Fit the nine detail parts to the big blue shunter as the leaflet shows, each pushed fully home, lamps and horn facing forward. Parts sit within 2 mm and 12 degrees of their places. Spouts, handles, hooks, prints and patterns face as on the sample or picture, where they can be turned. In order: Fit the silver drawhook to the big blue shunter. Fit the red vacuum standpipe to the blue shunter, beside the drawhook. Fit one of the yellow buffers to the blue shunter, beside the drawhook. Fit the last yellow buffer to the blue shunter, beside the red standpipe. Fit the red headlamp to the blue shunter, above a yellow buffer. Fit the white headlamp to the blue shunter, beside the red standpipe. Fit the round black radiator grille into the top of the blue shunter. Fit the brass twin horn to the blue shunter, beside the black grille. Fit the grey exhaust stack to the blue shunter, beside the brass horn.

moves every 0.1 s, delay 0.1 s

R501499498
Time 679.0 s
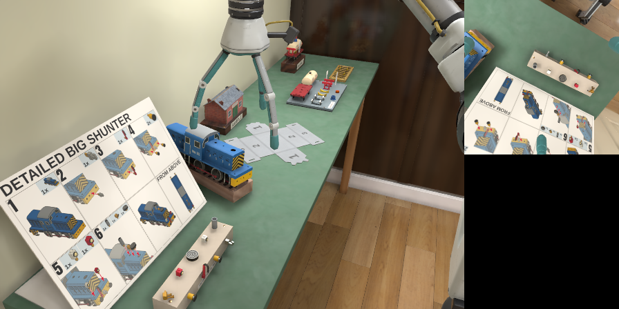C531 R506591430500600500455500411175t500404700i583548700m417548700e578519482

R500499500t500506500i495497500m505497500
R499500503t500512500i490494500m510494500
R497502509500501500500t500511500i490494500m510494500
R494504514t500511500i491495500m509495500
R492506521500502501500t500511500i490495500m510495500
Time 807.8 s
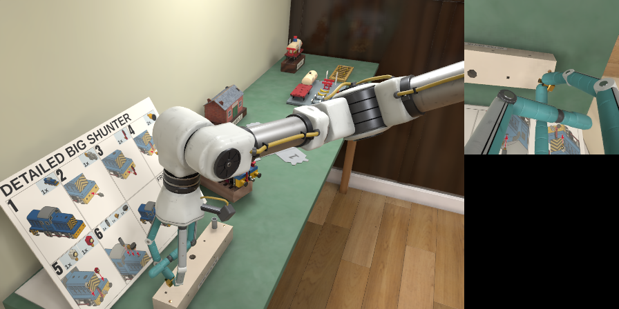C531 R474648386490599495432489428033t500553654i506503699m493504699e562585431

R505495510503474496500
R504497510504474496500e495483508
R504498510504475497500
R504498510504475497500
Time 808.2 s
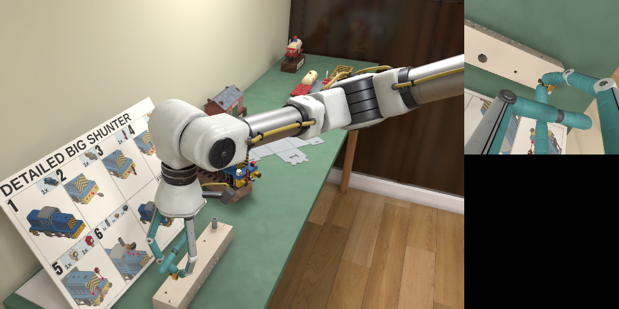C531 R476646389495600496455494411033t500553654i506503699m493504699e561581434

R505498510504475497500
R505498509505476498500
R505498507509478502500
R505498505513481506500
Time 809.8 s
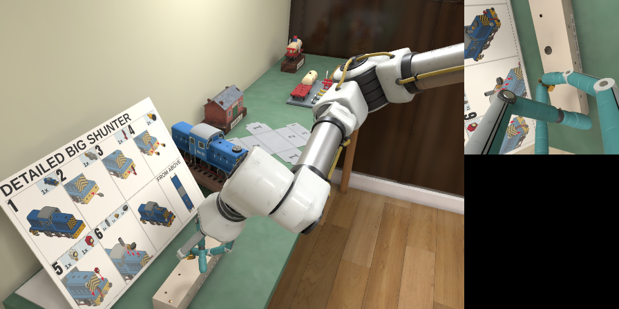C531 R480646401458582539524552418033t500553654i506503699m493504699e566576443

R506507503518484511500
R506508503517484511500
R505509502517484511500
R505509501517484511500
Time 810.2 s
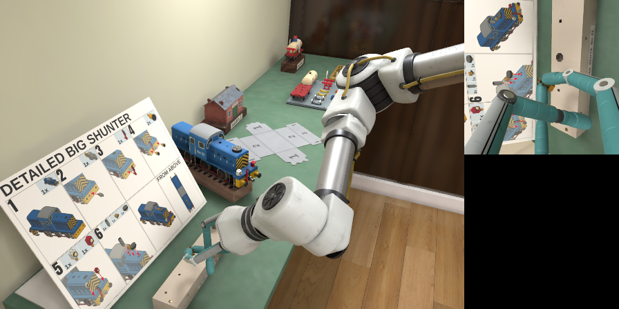C531 R481647402441567545529570435033t500553654i506503699m493504699e568577445

R504510501518484511500
R504511500518484511500e504502502
R504511500518484511500e507505503
R503511500517484511500e514513503
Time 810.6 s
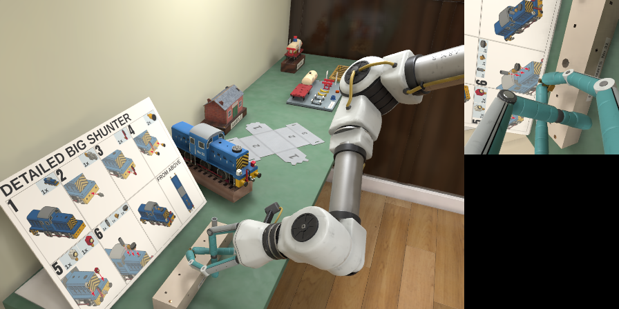C531 R481649403426551545530584455033t500553654i506503699m493504699e570579446

R503511500517484511500e524522504
R503511500516484511500e529526504
R503512500513488508500e526524502
R502513500508492505500e519519500
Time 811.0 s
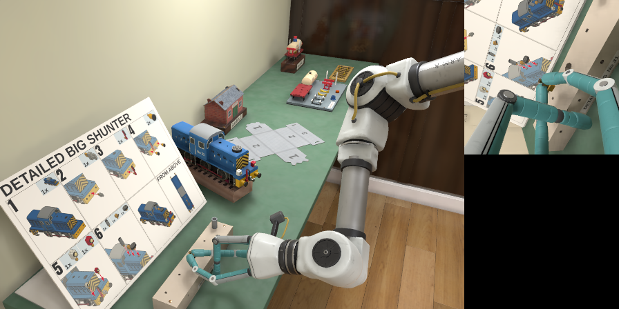C531 R481652403414533539525594476033t500553654i506503699m493504699e576584446

R501510499504496503500e511512499
hold
hold
hold
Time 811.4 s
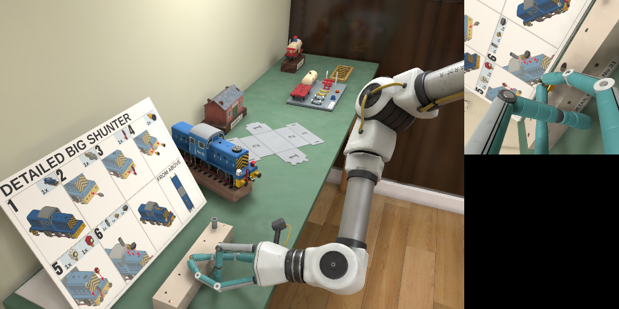C531 R481655403410526535522596484033t500553654i506503699m493504699e580589446

hold
R500499500499501497500
R499499500497501494500
R498499500497501494500
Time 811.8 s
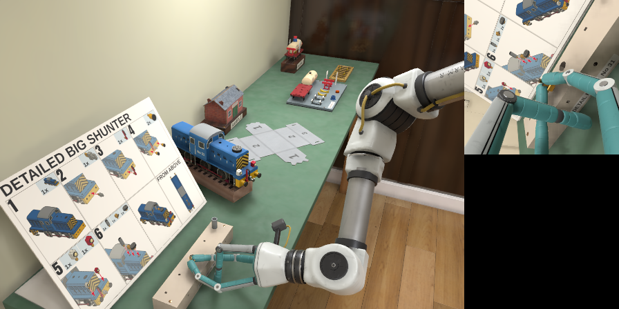C531 R481655403410527535523596484033t500553654i506503699m493504699e581589446

R499500499497501495500
hold
hold
hold
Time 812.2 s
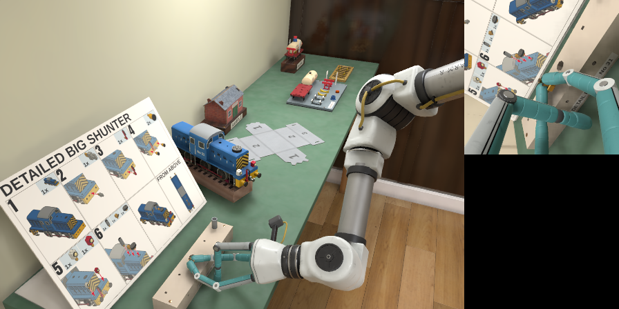C531 R480656403412533535528594481033t500553654i506503699m493504699e580588447

hold
Ri503502499m497502499
hold
Ri503502499m497502499
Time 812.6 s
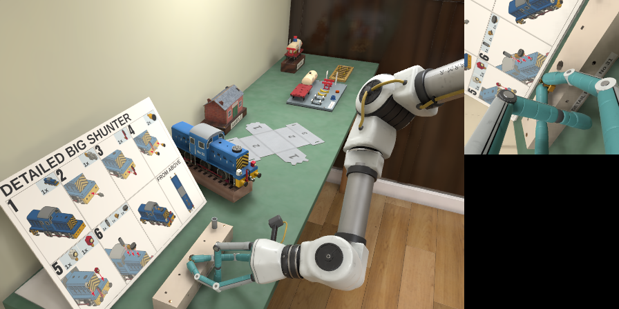C531 R480656403412533535528594481036t500553654i508505698m491506698e580588447

Ri503502501m497502501
Ri502501501m498501501
Ri501500501m500500501
Ri500500501
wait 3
R503496498
R506493497
